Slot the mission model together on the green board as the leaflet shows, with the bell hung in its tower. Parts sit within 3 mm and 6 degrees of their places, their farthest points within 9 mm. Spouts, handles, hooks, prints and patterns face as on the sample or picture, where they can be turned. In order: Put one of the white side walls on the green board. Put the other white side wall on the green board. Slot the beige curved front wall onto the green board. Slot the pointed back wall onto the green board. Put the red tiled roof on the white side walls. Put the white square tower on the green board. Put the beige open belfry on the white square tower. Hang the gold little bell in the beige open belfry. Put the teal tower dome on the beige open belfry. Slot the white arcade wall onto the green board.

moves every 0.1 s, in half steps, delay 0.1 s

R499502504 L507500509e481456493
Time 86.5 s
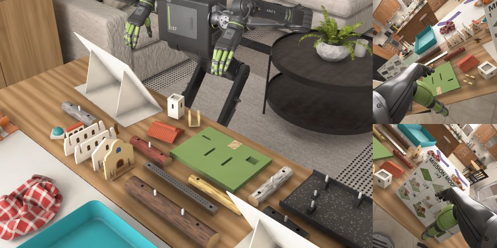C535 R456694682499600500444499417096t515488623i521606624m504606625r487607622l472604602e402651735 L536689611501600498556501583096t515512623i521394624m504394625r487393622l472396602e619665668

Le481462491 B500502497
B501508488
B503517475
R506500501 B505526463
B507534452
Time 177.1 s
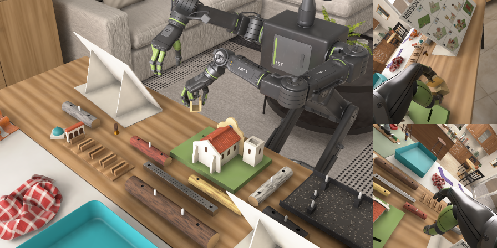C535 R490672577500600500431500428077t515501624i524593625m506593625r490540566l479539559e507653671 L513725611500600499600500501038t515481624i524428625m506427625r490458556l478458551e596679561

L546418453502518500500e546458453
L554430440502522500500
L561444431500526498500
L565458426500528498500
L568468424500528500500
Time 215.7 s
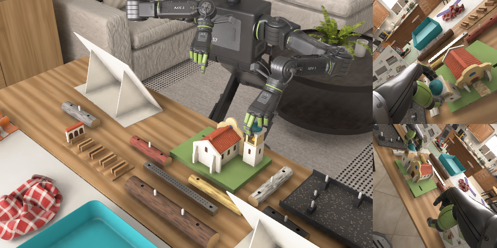C535 R522702635500600499475499403022t515521624i515573625m506543574r490540566l479539560e458661685 L562717552501600500570500572053t515488624i523419625m506419625r490457555l478458551e644686613

L504458501500502502500r500504504l501503503
L503440494500510502500t500505500i500495500r500501505l500502504
L504432483500518500500t500501500m500499500r500501503l500500505
L505438477500522500500r500499504l501501505e435478465
L505452475500524502500r500500504l501501504e435476467
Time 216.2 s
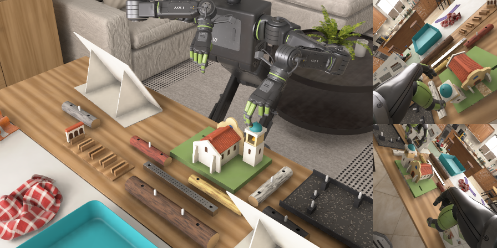C535 R522702635500600499475499403022t515521624i515573625m506543574r490540566l479539560e458660685 L562702549501600500577499563069t515496624i523411625m506411625r490459561l478460557e640682610

L505468479500522502500
L506482487500516500500r500500502l500500501
L503492495l500500501
L504498499r500501501
Lr500501501
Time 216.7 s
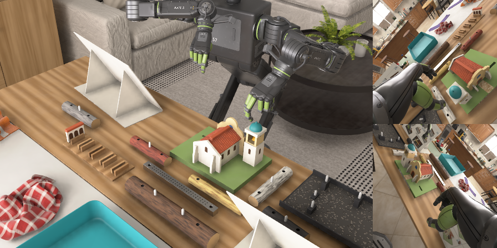C535 R522702635500600499475499403022t515521624i515573625m506543574r490540566l479539560e458660685 L562697545501600500584499554069t515495624i523411625m506411625r490459565l478461560e635679608

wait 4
L504504501
hold
hold
hold
B501500497
B502500490
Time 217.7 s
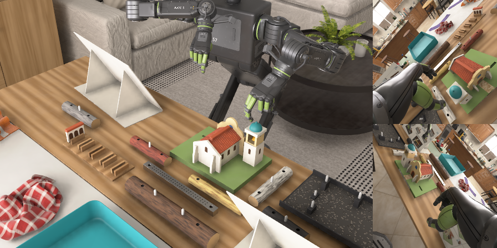C535 R522702635500600499475499403022t515521624i515573625m506543574r490540566l479539560e458660686 L562697545500600500584500554069t515495624i523411625m506411625r490460566l478461560e635679608

B504499480
B506498468
B509498457
B511497447
B513496440
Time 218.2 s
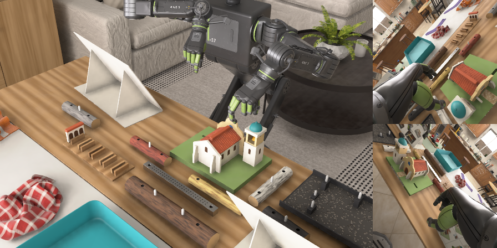C535 R512703638499600499465499406022t515521624i515573625m506543574r490540566l479539560e452660698 L543698543500600500590500545069t515495624i523411625m506411625r490460566l478461560e619679598

B514496433
B515496428
B515496424
B515496422
B514496420
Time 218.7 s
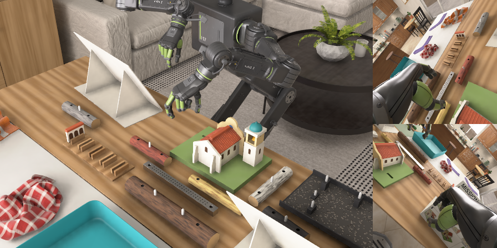C535 R486703649500600499442499419022t515521624i515573625m506543574r490540566l479539560e444660723 L491697550501600500598499519069t515495624i523411625m506411625r490460566l478461560e578679582

B514496421
B514496422
B514496426
B513496430
B512496437
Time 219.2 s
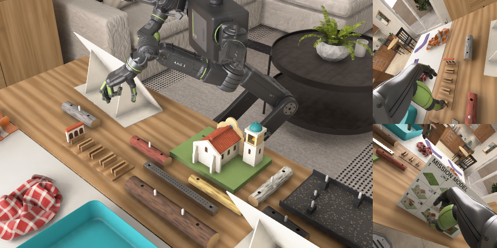C535 R463702669499600500421499439022t515521624i515573625m506543574r490540566l479539560e443660752 L439697573501600500600499490069t515495624i523411625m506411625r490460566l478461560e532679578

B510496443
B507497450
B505497459
B503497469
B501497480
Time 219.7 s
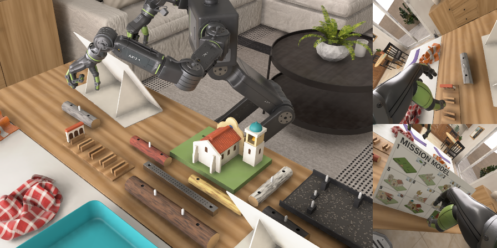C535 R452702684499600500411499454022t515521624i515573625m506543574r490540566l479539560e447661770 L411697593500600500596500473069t515495624i523411625m506411625r490460566l478461560e504679583

hold
hold
hold
hold
hold
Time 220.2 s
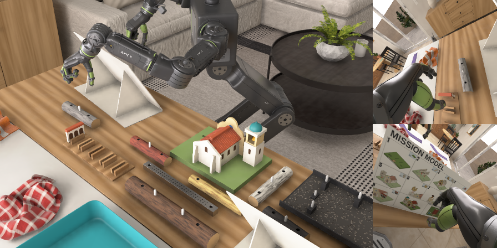C535 R451702687499600500410499456022t515521624i515573625m506543574r490540566l479539560e448662774 L408697598500600500595500470069t515495624i523411625m506411625r490460566l478461560e501679585

hold
hold
hold
hold
hold
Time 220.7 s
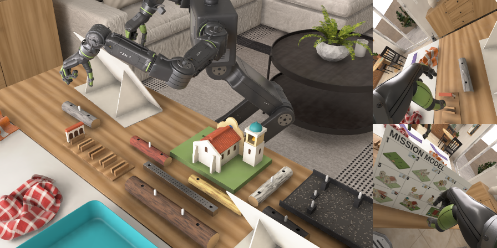C535 R451702687499600500410499456022t515521624i515573625m506543574r490540566l479539560e447662773 L407697597500600500596500470069t515495624i523411625m506411625r490460566l478461560e501679584

R503502504 L500518498500508500500t500494500i500506500m500506500
L493540491500516500500t500488500i500512500m500512500
L484562484500526500500t500488500i500512500m500512500
L479576481500534500500t500494500i500506500m500503500
L479586479500536500500t500496500m500502500l500500499
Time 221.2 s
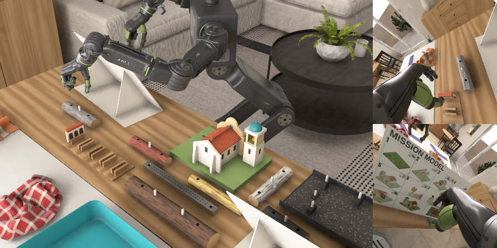C535 R451703687499600500410499456022t515521624i515573625m506543574r490540566l479539560e447662773 L404707594501600500590499456046t515484624i523423625m506423625r490460566l478461560e497683586

L481588478498536500500i500503500m500504500l501500500
L485584480498534500500t500497500
L490574489498528500500t500496499i500503499m500502499
L496556501498518500500t500488498i500506499m500505498r500500498l500500498
L503538506498510502500t500497500i500502500m500502500r499500500l499500500
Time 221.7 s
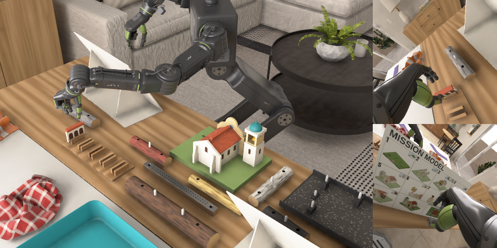C535 R450703687499600500410499456022t515521624i515573625m506543574r490540566l479539560e447662773 L398729588501600500573499432037t515479624i523427625m506427625r490460566l479461560e487690593

L507518509498506502500t500494499i500503500m500504500r500500499l500500499
Lt500506501i500497501m500497501r500500501l500500501
hold
Lr500500501
Lm500499500
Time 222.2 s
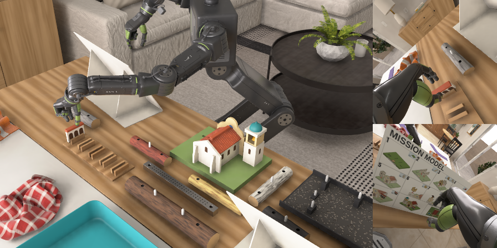C535 R451702687499600500410499456022t515521624i515573625m506543574r490540566l479539560e447662773 L398733588501600500571499430036t515479624i523427626m506427625r490460565l478461559e486691594

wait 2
L506494517
L506492517
hold
L508496515
hold
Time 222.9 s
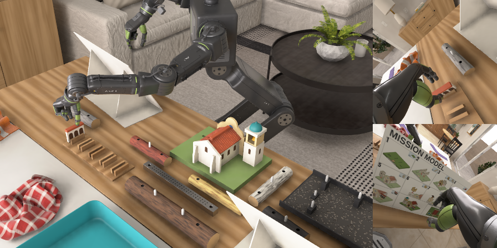C535 R451703687499600500410499456022t515521624i515573625m506543574r490540566l479539560e447662773 L398732588501600500571499430038t515480624i523427626m506426625r490460566l478461560e486691594

L508500515t500495500i500506500m500504500
L508512513
L508526513t500495500i500507499m500504500
L508536513t500496500i500506499m500504500
L508536513498500502500t500496500i500505500m500504500
L508530515t500496500i500504500m500504500
